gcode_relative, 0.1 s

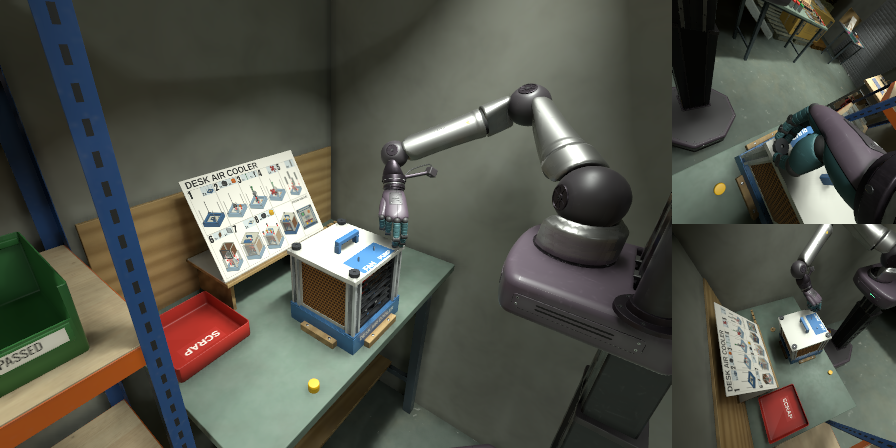R 449 -15 250, 0 -1 -100, -58 82 -1, 19, tips 13 28 124, 24 61 126, 5 63 125, -11 43 56, -22 42 51. Base. Camera 47 757 735, 56 -70 -46, -78 -63 1

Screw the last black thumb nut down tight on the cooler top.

G91 G1 X-0.5 Y0.3 Z0.1 A0.1 B0.2 C-11.9 S4.5
